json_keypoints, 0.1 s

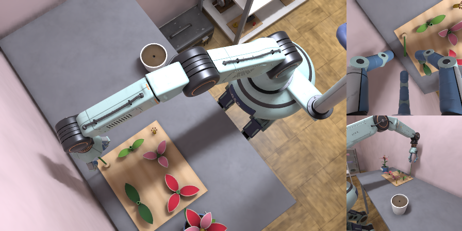R 627 -121 1038, 1 0 -100, -48 88 0, 45, tips 0 -31 147, 27 15 146, -27 15 146. Base. Camera 550 203 2160, -17 -23 -96, -79 61 0
{"arm": {"points": [626.2, -121.4, 1157.8, 642.6, -149.7, 1037.8, 611.2, -92.3, 1037.8], "thumb": [0.0, -30.8, 146.7], "index": [26.6, 15.2, 146.5], "middle": [-26.6, 15.3, 146.5]}, "base": [0.0, 0.0, 0.000]}

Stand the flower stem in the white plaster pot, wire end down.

{"arm": {"points": [626.0, -120.5, 1154.3, 642.2, -148.4, 1034.3, 611.3, -91.8, 1034.3], "thumb": [0.0, -28.2, 146.7], "index": [24.9, 14.4, 146.5], "middle": [-24.9, 14.4, 146.5]}}
